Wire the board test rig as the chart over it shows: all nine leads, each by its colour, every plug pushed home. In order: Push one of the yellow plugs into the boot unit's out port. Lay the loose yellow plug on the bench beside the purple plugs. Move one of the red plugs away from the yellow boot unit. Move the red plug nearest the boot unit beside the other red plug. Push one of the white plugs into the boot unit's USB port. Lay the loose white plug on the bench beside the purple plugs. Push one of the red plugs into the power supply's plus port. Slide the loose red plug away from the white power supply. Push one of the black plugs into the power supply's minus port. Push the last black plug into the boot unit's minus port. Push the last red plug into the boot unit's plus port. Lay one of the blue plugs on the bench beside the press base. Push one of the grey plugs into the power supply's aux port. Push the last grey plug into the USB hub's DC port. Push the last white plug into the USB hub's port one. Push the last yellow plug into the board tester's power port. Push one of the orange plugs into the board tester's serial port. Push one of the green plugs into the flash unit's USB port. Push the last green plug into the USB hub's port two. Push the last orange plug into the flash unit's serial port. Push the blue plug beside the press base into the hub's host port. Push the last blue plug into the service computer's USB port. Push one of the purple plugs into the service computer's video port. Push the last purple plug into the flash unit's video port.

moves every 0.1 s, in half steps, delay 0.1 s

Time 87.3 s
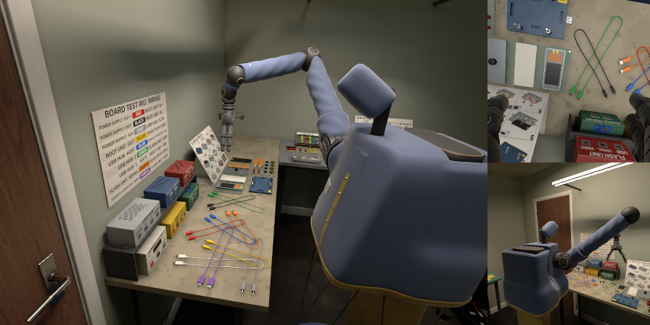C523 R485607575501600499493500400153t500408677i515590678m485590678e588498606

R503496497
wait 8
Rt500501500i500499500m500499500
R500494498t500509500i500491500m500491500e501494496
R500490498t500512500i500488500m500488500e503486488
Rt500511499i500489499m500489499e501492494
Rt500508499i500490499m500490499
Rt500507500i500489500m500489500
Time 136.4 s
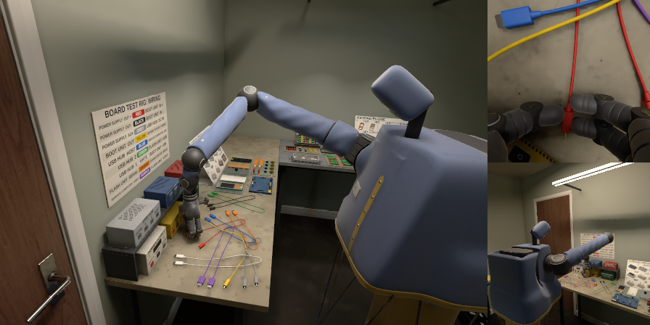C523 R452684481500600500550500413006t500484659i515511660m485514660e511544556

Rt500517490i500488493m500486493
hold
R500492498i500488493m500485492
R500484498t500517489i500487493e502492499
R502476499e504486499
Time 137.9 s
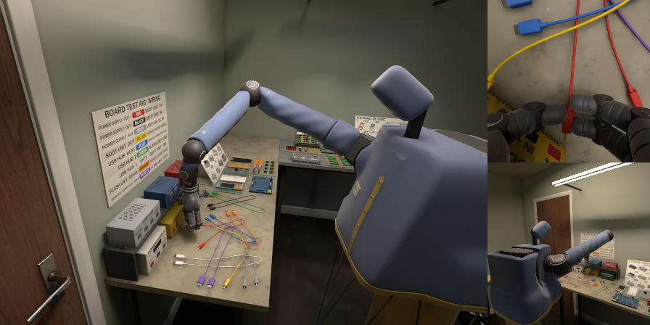C523 R452675481500600500550500413003t500486659i515510660m485513660e514539557

R501506430500530502500e470518453
R502520420502532500500
R501528430502524500500
R500532459500514500500
R501532488m500484492
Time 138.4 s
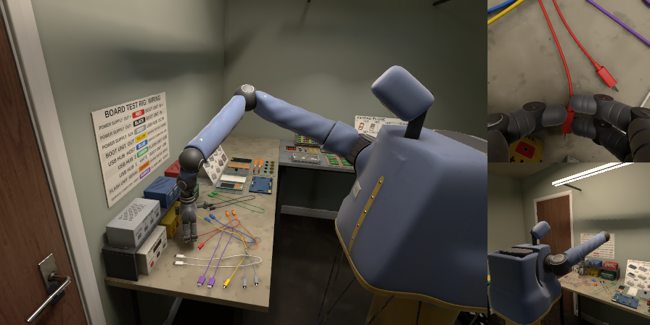C523 R452679466500600501530501405003t500486659i515510660m485513660e507543546

R502518499t500512492i500492495m500489494
R504504499t500502497i500501498m500498498
Rt500495500i500508500m500505499
Rt500493500i500509501m500506500
R500498498i500508501m500506500
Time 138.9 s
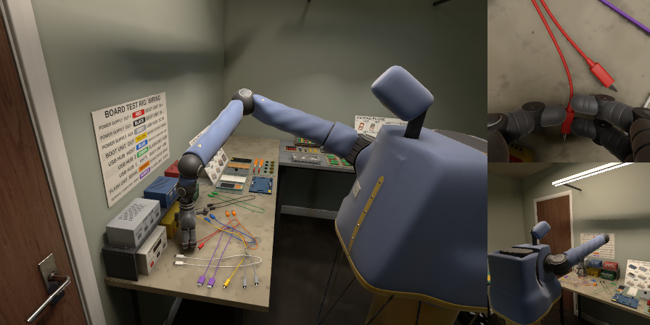C523 R452684464500600500528500404006t500485658i515512659m485514660e506547545

Ri500503500m500503500
Rt500499500m500501500
R502492499t500501500i500499500
R502474499t500501500m500499500
R502454499e508476502
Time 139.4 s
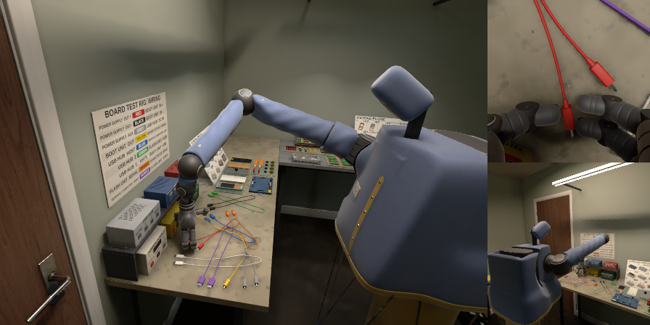C523 R452683464500600500528500404018t500479659i515519660m485519660e506547545

R503450497e510472502
R501456496e508478502
R500474498
hold
hold
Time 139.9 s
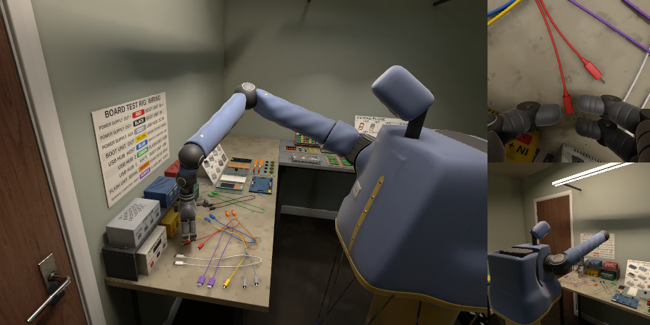C523 R452673464500600500528500404016t500480659i515518660m485518660e508540546

hold
R501486471500514500500t500499500i500502500m500501500
R500476444500528500500
R500484428500540500500
R499500423500546500500e474522448
